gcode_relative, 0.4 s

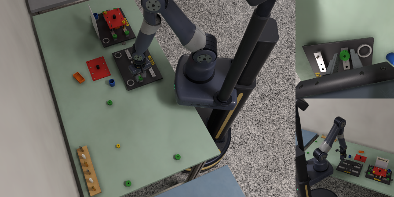R 366 9 865, 0 0 -100, 77 63 0, 33. Base. Camera 214 857 2134, 6 -49 -87, -99 -12 -1

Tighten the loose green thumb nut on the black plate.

G91 G1 X-0.3 Y-0.2 Z-0.1 A0.0 B0.2 C36.7 S32.7
